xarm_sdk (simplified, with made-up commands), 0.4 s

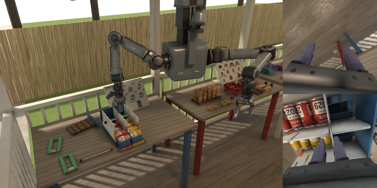R -24 -535 1004, 0 -1 -100, -96 -28 0, 24. L 425 249 1098, 0 -1 -100, -54 -84 1, 74. Base. Camera 1455 -685 1872, -87 20 -44, 24 97 -4
right.set_servo_cartesian([-24.2, -535.3, 1004.1, 179.9, -0.3, -73.7])
right.set_gripper_position(217)
left.set_servo_cartesian([425.2, 249.4, 1098.1, 179.7, -0.2, -32.8])
left.set_gripper_position(673)
base.move(0.0, 0.0, 0.0)

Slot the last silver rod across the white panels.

right.set_servo_cartesian([49.5, -594.4, 1032.4, 180.1, 0.1, -74.2])
right.set_gripper_position(289)
left.set_servo_cartesian([425.3, 249.4, 1098.1, 179.7, -0.2, -32.8])
base.move(-0.1, 0.0, 0.0)
